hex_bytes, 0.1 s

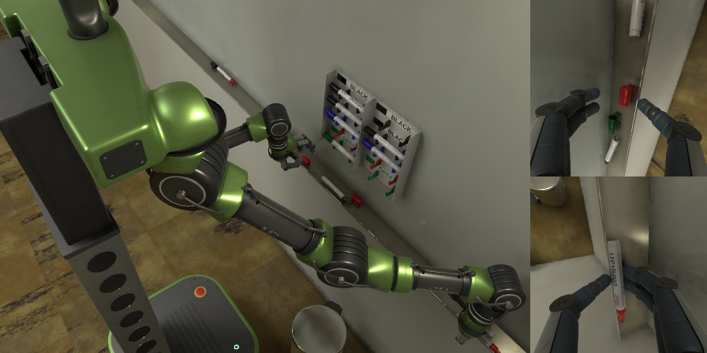R 498 1138 495, 32 92 22, 76 -39 52, 15, tips 0 -19 146, 12 12 148, -12 13 147. L 101 1110 1071, 57 72 40, -59 70 -40, 52, tips 0 35 146, 12 -34 147, -12 -34 147. Base. Camera 1153, -1 75 66, 100 2 0

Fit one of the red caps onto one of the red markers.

8038217D97E2801801FFF80080C7FD8007F17FC800800800800800800800800800968800800800800800800800800800800800800
